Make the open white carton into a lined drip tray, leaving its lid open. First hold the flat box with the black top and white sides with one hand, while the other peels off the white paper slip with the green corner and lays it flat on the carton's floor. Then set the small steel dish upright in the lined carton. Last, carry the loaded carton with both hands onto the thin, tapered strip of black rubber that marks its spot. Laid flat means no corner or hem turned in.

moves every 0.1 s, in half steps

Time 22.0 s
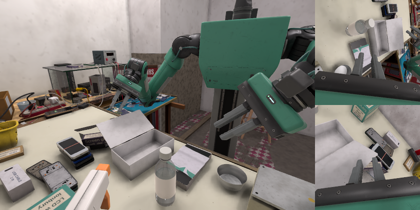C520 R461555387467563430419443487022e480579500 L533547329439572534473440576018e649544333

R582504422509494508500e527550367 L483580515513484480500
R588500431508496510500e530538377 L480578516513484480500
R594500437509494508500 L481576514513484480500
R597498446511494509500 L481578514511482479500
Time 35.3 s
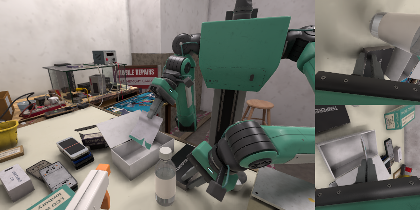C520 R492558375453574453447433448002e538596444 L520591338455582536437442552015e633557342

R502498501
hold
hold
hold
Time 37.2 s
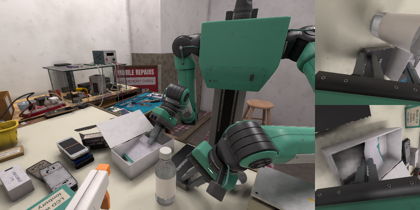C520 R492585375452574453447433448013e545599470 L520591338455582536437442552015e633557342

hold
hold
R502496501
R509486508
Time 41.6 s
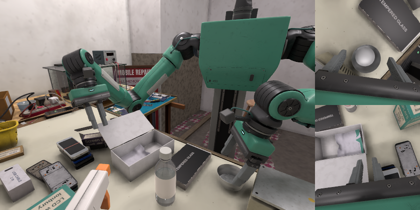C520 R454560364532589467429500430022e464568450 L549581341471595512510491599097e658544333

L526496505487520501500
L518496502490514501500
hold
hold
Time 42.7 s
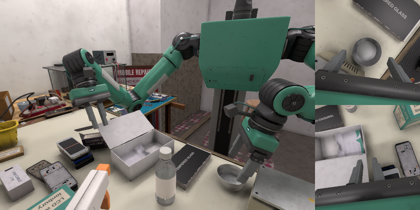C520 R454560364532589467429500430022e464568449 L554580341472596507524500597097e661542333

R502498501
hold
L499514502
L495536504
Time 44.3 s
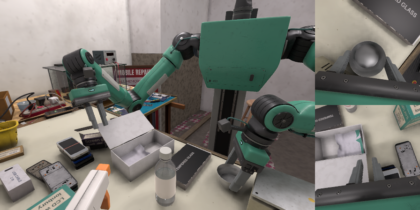C520 R454560364532589467429500430022e464568449 L551589342472596507524500597078e659546334

L464442515499504502500
L443432522499506502500
L423432531500508500500
L414438532500508500500
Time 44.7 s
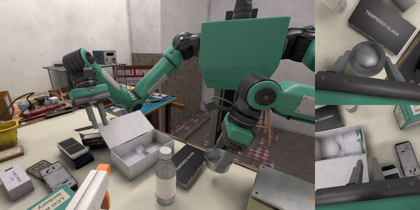C520 R454560364532589467429500430022e464568449 L540576346472596508528500596077e646541332

L408452535500510500500
L404468537500510500500
L400482540499508502500
L398490539499508502500
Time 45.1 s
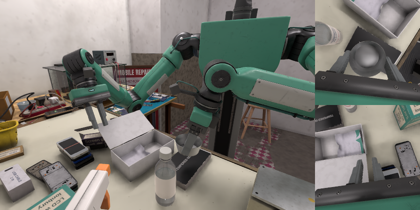C520 R454560364532589467429500430022e464568449 L519569353473596510534500594077e623536333

L398494539499508502500e398492536
L398496539499508502500
L401498538501508503500
L405496536499508502500
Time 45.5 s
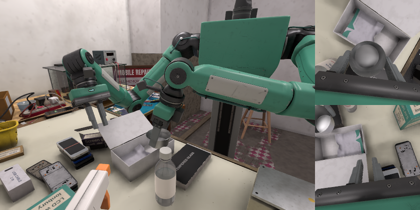C520 R454560364532589467429500430022e464568449 L497569361474596512540500592077e602533341

L423496531499506502500
L444496520
L470498509
L491498503
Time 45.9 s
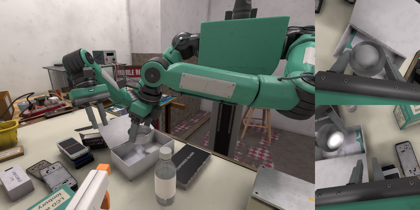C520 R454560364532589467429500430022e464568449 L483569366474596512543500590077e590530348

hold
L503498502500502500500
hold
hold
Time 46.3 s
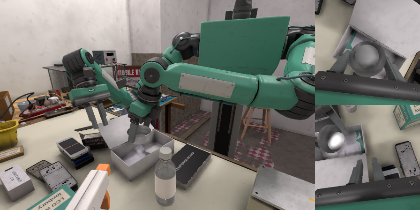C520 R454560364532589467429500430022e464568449 L483569366474596513544500590077e589530349

L497518493
L494542487
L496562488
L499566494
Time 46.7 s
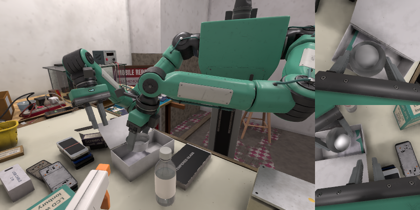C520 R454560364532589467429500430022e464568449 L482577364474596513544500590077e589533350

L501556498
L502540501
L503528499e500522512
L502524501500500500513e497518512
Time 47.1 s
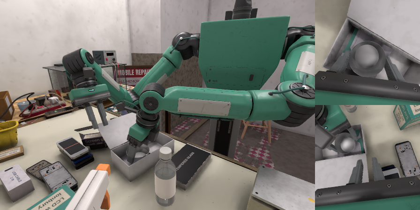C520 R454560364532589467429500430022e464568449 L482587364474596513544500590077e589538352

L502514501
hold
hold
L504498501
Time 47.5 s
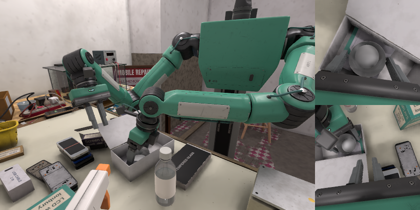C520 R454560364532589467429500430022e464568449 L482589364474596513544500590090e589539353

hold
hold
hold
Re486490510
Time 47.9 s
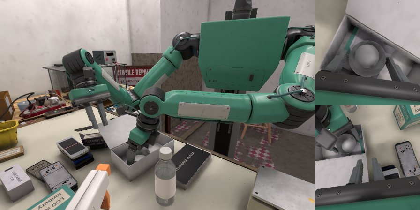C520 R454560364532589467429500430022e464568449 L482589364474596513544500590090e589539353

Re466474530
Re453458543
R501496503e450450546
Re452446545
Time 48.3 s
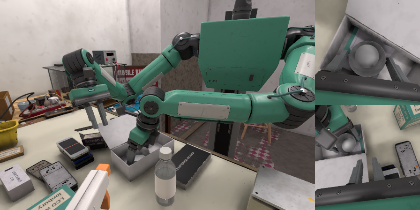C520 R454560364532589468429500430022e456560458 L482589364474596513544500590090e589539353

Re457446541
R500496500e459442538
Re463442531
hold
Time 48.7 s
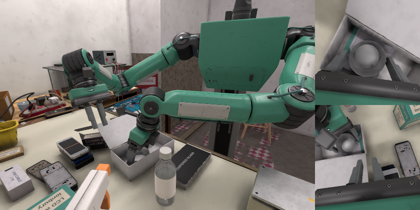C520 R454560364532589468429500430022e447548466 L482589364474596513544500590090e589539353

hold
hold
hold
L504470501
L507442500499498502500
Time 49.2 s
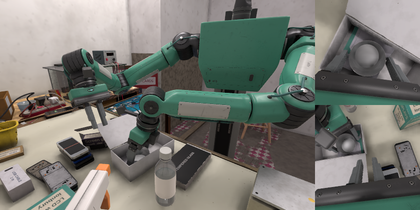C520 R454560364532589468429500430022e446547466 L482587364474596513544500590090e589538352

R503498502 L514428500498490506500
L521436504499482509460
L524458506498476513460
L525480509498472518460
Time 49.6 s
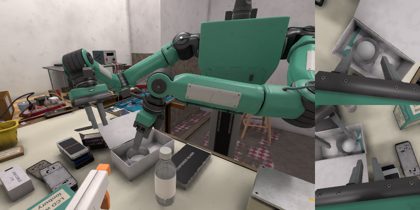C520 R454560364532589468429500430022e446547467 L485575364467594508533504594054e595536347

R506500499 L527496510498468518469
R510504495 L525500509498468518500
R513508492 L525500509498468518500
R517512489 L527500510498468518500
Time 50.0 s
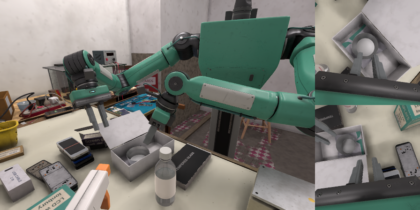C520 R455562363532589468429500430022e447548466 L490575366454589497509508599023e604542344

R520514487 L527500510498468518500e533540505
R523516486 L527500510498468518500
R524518485 L527498510498468518500
R525520483 L528498509498470518500
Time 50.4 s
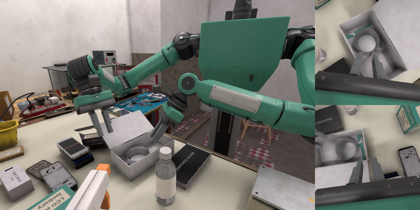C520 R459565360532589468429500430022e448550463 L496575368445582483484509598023e611550345

R525520483 L529500507497470519500
R524518482 L529500507497468519500
R523516484 L528498509498468518500e513520509
R522516485 L529498510496468517500e506496494
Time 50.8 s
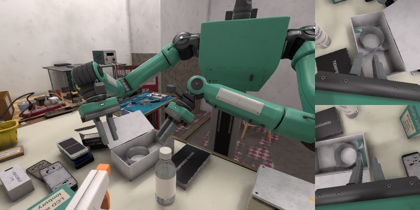C520 R464569356532589468429500430022e450553460 L501575369440574470463507593023e616556347

R519514489 L528496509496468517500e496464476
R517512489 L528498511498468518500e484420456
R513508492 L528498509498470518500e469386449
R512506493 L527498506499472516500e460388462
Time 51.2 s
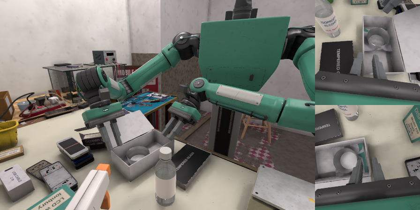C520 R467573353532589468429500430022e452555458 L507575371440564453440503580023e613542340

R510506495 L523498505500478512500e464418481
R509504497 L518498505500484507500e474450492
Re498498499 L511498502501490503500e485476497
Le496494499
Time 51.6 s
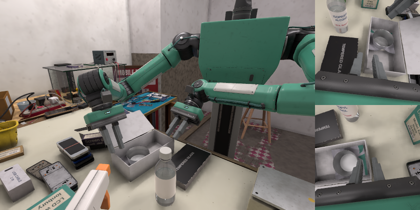C520 R469574352532589468429500430022e452556458 L510575372442560445430499572023e607530337

L502498501500500500500
hold
hold
R520500513502502504540
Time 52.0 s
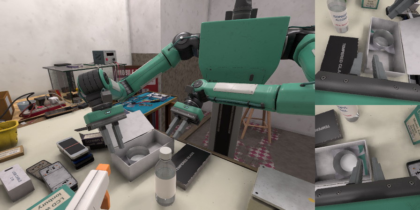C520 R469574353532589468429500430022e452555458 L510575372442560445430499572023e607529337

R542504527506502506540
R559506541510500511540
R563510546511500512540
R554520538509500508528
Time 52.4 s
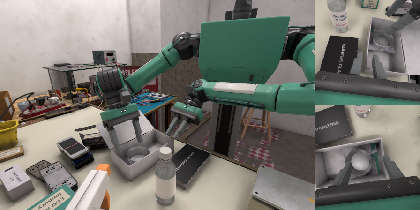C520 R479576360526593473428499430083e452556461 L510575372442560445430499572023e607530337

R538530525507500504500
R520540513
R508544505
R503542502
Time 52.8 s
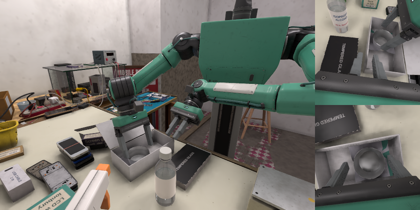C520 R484584363524594475428500431091e454559464 L510575372442560445430499572023e607530337

R502534501
R502520501
hold
hold
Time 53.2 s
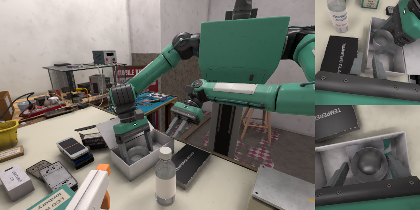C520 R484589363524594475428500430091e455561465 L510575372442560445430499572023e607530337

R502496501500500500479
hold
hold
R502498501
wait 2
R502496501
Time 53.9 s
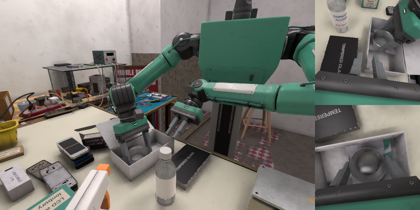C520 R484589363524594475428500430078e455561465 L510575372442560445430499572023e607530337

R502484501
R503474502
R510476507
R514484512
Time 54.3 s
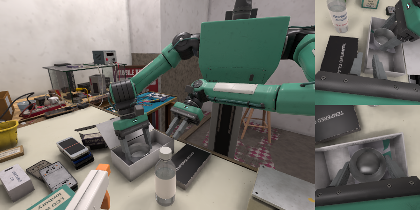C520 R485586364524594475428500430078e454560464 L510575372442560445430499572023e607530337

R515496514
R512504510
R511510509
R509512508
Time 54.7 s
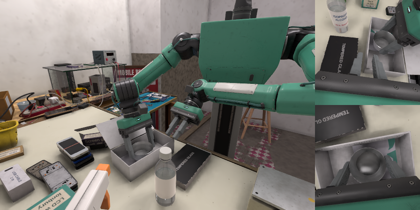C520 R487586366524594475428500430078e455560466 L510575372442560445430499572023e607530337

R507512507
R507512504
hold
hold
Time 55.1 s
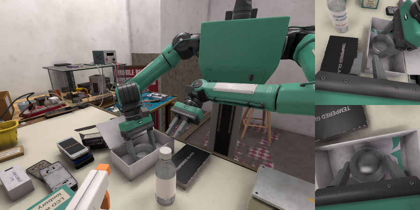C520 R488589367524594475428500430078e455561468 L510575372442560445430499572023e607530337

hold
hold
R502500501500500500511
hold
hold
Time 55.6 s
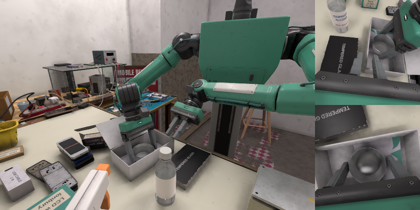C520 R488589367524594475428500430089e455561468 L510575372442560445430499572023e607530337

hold
hold
hold
R502484501
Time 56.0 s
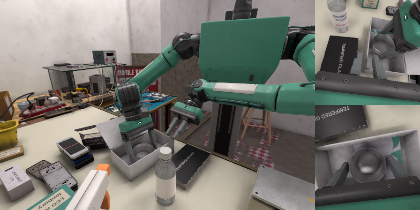C520 R488589367524594475428501430089e455561468 L510575372442560445430499572023e607530337

R499462504
R497442505
R493432503
R479442489497500498460
